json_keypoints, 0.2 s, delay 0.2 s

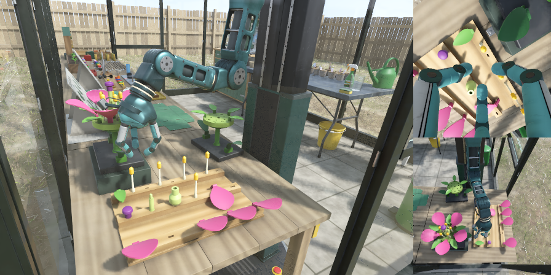R 467 26 182, 2 -14 -99, -94 -35 3, 35, tips 0 -26 153, 22 13 153, -23 13 153. Base. Camera 672 646 509, -53 -74 -41, -83 56 4
{"arm": {"points": [464.0, 43.1, 300.7, 492.4, 36.1, 181.1, 440.8, 16.7, 182.7], "thumb": [0.0, -25.9, 152.7], "index": [22.2, 12.8, 152.6], "middle": [-22.6, 13.0, 152.6]}, "base": [0.0, 0.0, 0.000]}

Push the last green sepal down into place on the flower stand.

{"arm": {"points": [535.0, 16.5, 260.0, 558.6, 7.1, 139.4, 507.1, -14.2, 143.9], "thumb": [0.0, -25.9, 152.6], "index": [22.4, 13.1, 152.7], "middle": [-22.5, 13.2, 153.1]}}
